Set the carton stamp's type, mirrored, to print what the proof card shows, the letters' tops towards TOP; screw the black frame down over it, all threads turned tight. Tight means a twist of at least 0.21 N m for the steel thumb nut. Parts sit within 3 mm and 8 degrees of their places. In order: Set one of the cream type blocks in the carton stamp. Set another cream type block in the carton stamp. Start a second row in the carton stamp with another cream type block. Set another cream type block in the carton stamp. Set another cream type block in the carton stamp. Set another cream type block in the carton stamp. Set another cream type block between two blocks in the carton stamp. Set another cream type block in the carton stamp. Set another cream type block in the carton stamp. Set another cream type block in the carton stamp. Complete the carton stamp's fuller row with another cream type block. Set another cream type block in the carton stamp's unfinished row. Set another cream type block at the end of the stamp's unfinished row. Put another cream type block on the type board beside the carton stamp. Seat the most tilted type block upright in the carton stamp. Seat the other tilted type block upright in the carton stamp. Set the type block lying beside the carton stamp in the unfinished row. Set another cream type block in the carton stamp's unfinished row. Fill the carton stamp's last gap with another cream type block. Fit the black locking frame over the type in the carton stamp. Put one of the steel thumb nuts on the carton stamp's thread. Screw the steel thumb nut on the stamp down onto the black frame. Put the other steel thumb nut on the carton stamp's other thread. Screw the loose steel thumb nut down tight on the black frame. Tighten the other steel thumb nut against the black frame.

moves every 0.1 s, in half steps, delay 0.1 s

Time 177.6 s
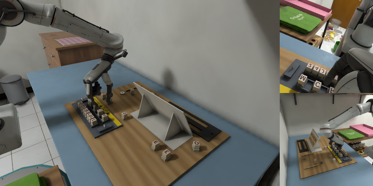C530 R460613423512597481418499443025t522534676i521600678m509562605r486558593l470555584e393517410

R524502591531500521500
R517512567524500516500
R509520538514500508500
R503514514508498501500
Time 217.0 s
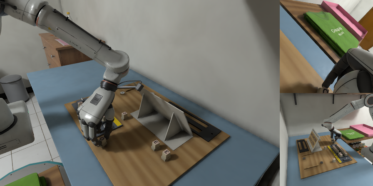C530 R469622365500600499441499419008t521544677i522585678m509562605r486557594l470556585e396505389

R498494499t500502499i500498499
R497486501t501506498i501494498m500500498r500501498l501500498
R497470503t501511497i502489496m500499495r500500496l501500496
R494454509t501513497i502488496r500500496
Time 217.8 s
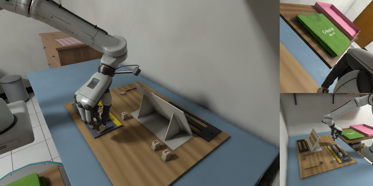C530 R464608377501600499436500423005t521546677i523583678m509562597r486557587l470557578e388501392

R459500611499518502500m500500496r500501496l500501497
R456502612501518503500
R456500612504516501500m500500496r500501496l500501497
R458500608504516501500
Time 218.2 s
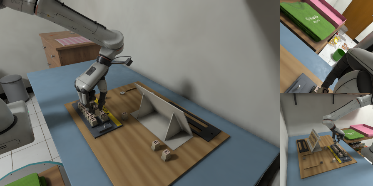C530 R455608401501600498427499432005t521546677i523583678m509562593r486558582l470558575e387501399

R458500606502516501500m500501497r499502498l500501498
R461502599502516501500
R473510569504512501500m500502498r499502499
R485516539504506501500
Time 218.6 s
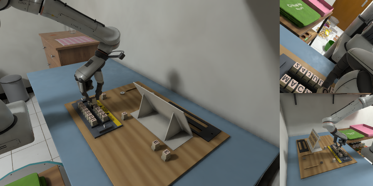C530 R447609421501600497420499440006t521546677i523583678m509563590r486559580l469559573e387502405

R492512514
R497502503
hold
hold
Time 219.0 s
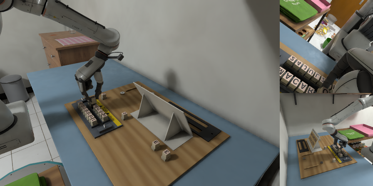C530 R447611423501600498420499440006t521546677i523583678m510564589r486560580l469559573e387503406

hold
hold
R499500497
hold
R499500497
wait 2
R499510497500504500500
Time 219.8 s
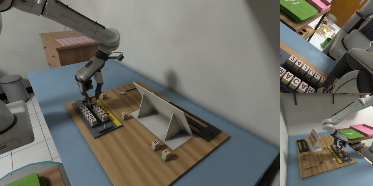C530 R447611423500600499420499440006t521546677i523583678m510564589r486560580l469559573e387503406

R501524496500508500500
R501528496
R499526497500502500500
R498520499
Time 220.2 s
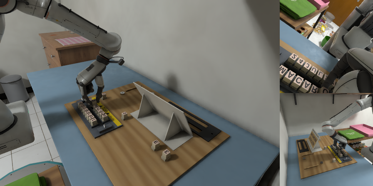C530 R447617423500600498417499444006t521546677i523583678m510564589r486560580l469559573e390504407

R498516499t502513496r500501499
R498512499
R498508499
hold
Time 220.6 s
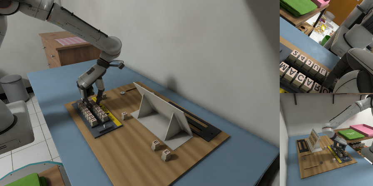C530 R447620423500600498417499444006t521546676i523583678m510564589r486561580l469559572e392505407

R499500497
hold
hold
Rt502509498i501491498
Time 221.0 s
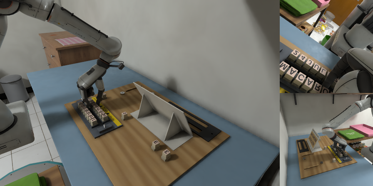C530 R447620423500600498417499444006t521546676i523583678m510564589r486561580l469559572e392505407

Rt500503499i500497499
Rt500499500i500501500
Rt500499500
Rt500498500i500502500
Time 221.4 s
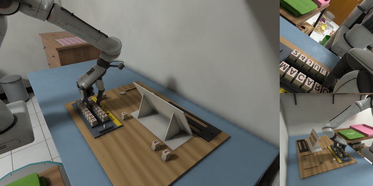C530 R447620423500600498417499444009t521544676i522585678m510564589r486561580l469559572e392505407

Ri500502500
Rt500496500i499504500
hold
Rt500499500i499504500m500497505r500500504l501497504
